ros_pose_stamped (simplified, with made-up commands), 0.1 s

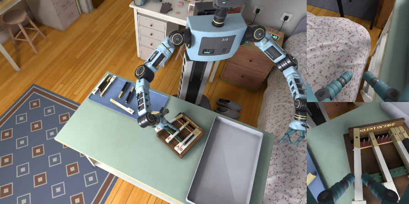R 449 -307 103, -30 63 -71, 90 43 0, 112, tips 19 -88 118, 19 88 118, -19 12 132, -19 -12 132. L 663 367 125, 70 -15 -70, -20 -98 0, 112, tips 19 88 119, 19 -88 119, -19 -17 132, -19 17 131. Base. Camera 1061 -457 1254, -55 5 -83, 9 100 0
right_pose: {position: {x: 0.4488, y: -0.3068, z: 0.1030}, orientation: {x: -0.493, y: -0.783, z: -0.204, w: 0.320}}
right_gripper: {position: 0.1117}
right_thumb: {thumb_x: 0.0186, thumb_y: -0.0877, thumb_z: 0.1185}
right_index: {index_x: 0.0186, index_y: 0.0883, index_z: 0.1182}
right_middle: {middle_x: -0.0186, middle_y: 0.0123, middle_z: 0.1324}
right_ring: {ring_x: -0.0186, ring_y: -0.0119, ring_z: 0.1317}
left_pose: {position: {x: 0.6629, y: 0.3665, z: 0.1246}, orientation: {x: 0.916, y: -0.093, z: 0.388, w: 0.041}}
left_gripper: {position: 0.1117}
left_thumb: {thumb_x: 0.0186, thumb_y: 0.0879, thumb_z: 0.1185}
left_index: {index_x: 0.0186, index_y: -0.0878, index_z: 0.1186}
left_middle: {middle_x: -0.0186, middle_y: -0.0169, middle_z: 0.1315}
left_ring: {ring_x: -0.0186, ring_y: 0.0170, ring_z: 0.1312}
base: {forward: 0.0000, left: 0.0000, turn_left: 0.000}

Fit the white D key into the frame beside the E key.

right_pose: {position: {x: 0.4674, y: -0.2847, z: 0.0997}, orientation: {x: -0.428, y: -0.823, z: -0.175, w: 0.331}}
right_thumb: {thumb_x: 0.0186, thumb_y: -0.0878, thumb_z: 0.1184}
right_index: {index_x: 0.0186, index_y: 0.0885, index_z: 0.1180}
right_middle: {middle_x: -0.0186, middle_y: -0.0022, middle_z: 0.1267}
right_ring: {ring_x: -0.0186, ring_y: 0.0026, ring_z: 0.1257}
left_pose: {position: {x: 0.6629, y: 0.3666, z: 0.1246}, orientation: {x: 0.916, y: -0.093, z: 0.388, w: 0.042}}
left_thumb: {thumb_x: 0.0186, thumb_y: 0.0884, thumb_z: 0.1189}
left_index: {index_x: 0.0186, index_y: -0.0878, index_z: 0.1187}
left_middle: {middle_x: -0.0186, middle_y: -0.0167, middle_z: 0.1315}
left_ring: {ring_x: -0.0186, ring_y: 0.0166, ring_z: 0.1311}
